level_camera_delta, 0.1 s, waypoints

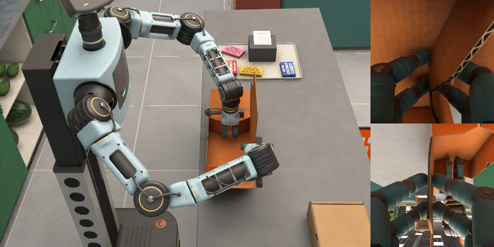R 163 1029 954, 3 67 74, -100 0 5, 1, tips 19 -11 128, 19 6 127, -19 6 127, -19 -9 127. L 102 1191 1203, 1 100 7, 7 -7 100, 0, tips 18 6 130, 19 -8 131, -19 -6 129, -19 8 131. Base. Camera 2070, -4 68 73, 100 5 0

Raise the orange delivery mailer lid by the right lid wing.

R501502500501501501499t500501499i500498499m500497499r500505498 L500512496499500501500t501491496i500515492m500513494r500482492 B500500500
